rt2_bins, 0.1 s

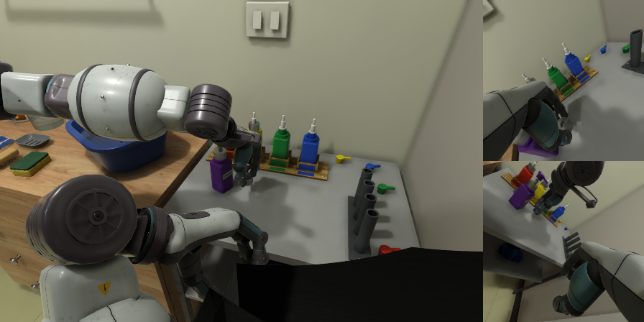R 377 -19 911, 0 -39 -92, 95 -29 12, 50, tips 22 23 154, 30 93 155, 6 93 154. L 678 101 869, 0 -1 -100, -100 0 0, 25, tips 21 -34 153, 30 -81 154, 5 -79 154. Base. Camera 163 -145 1306, 74 37 -57, 44 -90 -2

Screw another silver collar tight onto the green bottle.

0 128 128 128 128 128 128 148 128 128 128 128 128 128 128 128 128 136 127 144 128 128 128 234 128 127 128 128 128 128 128 128 128 128 128 128
